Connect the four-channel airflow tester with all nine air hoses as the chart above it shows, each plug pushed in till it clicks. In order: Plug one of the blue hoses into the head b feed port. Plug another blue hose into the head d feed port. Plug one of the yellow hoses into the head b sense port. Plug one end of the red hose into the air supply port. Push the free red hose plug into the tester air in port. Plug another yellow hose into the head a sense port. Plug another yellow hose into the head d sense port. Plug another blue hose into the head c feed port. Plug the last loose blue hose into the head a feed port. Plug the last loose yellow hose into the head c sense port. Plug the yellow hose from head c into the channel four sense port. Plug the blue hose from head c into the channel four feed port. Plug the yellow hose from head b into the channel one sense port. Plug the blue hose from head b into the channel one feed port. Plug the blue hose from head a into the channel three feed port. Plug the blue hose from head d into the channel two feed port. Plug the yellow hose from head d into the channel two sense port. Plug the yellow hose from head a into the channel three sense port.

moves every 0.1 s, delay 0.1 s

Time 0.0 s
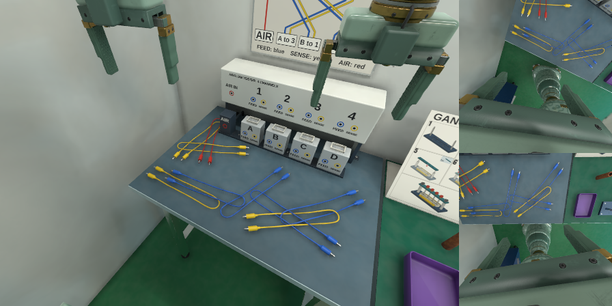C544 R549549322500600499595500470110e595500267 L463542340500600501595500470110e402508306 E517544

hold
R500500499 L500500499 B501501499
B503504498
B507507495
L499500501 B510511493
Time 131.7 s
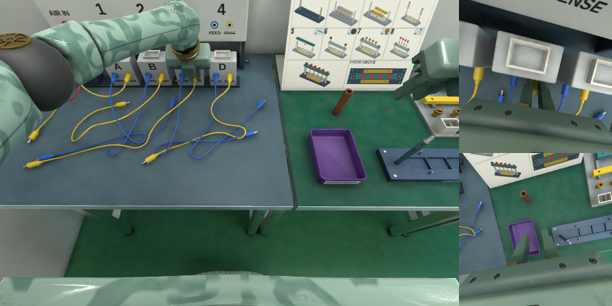C559 R586577327500594534600500499026e634523254 L474614386501594534600499498011e435548308 E500559

hold
hold
L498500500500500500514
hold
hold
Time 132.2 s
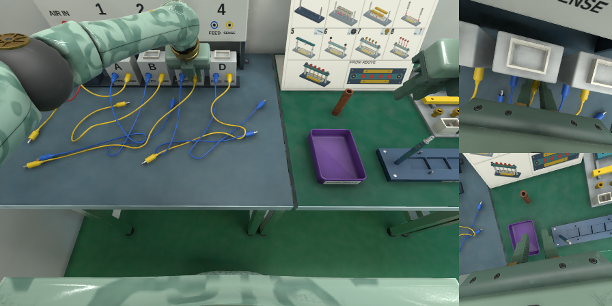C559 R586577327500594534600500499026e634523254 L474614387501594534600499498026e435548308 E500559

hold
L501492496
L500480490e485484502
L499469482
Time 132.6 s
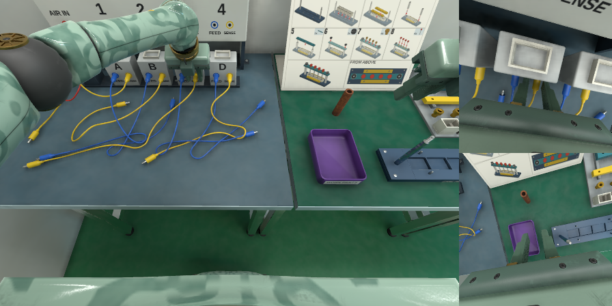C559 R586577327500594534600500499026e634523254 L474613386501594534600499499025e434547308 E500559

L499463473
L500460467500500500500
L500460464
L500461463
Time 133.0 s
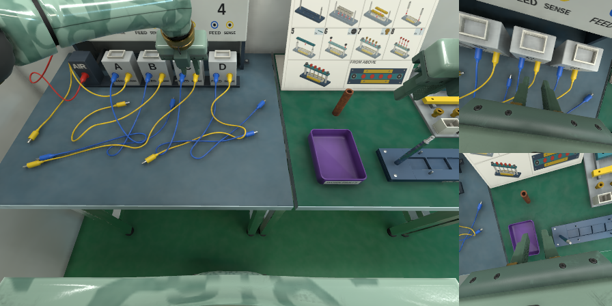C559 R586577327500594534600500499026e634523254 L474598375501594535600499499025e421536307 E500559

L500462463
L500461463
L500462463e486467489
L499471471e491474491
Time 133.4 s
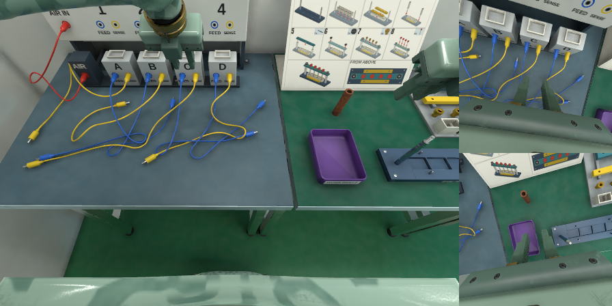C559 R586577327500594534600500499026e634523254 L474582360501594535600499498025e411524303 E500559

L499486485
hold
hold
hold
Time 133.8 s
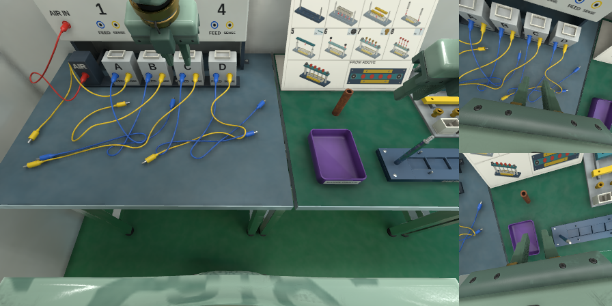C559 R586577327500594534600500499026e634523254 L473574352501594534600499499025e408517300 E500559

hold
hold
L501498499
hold
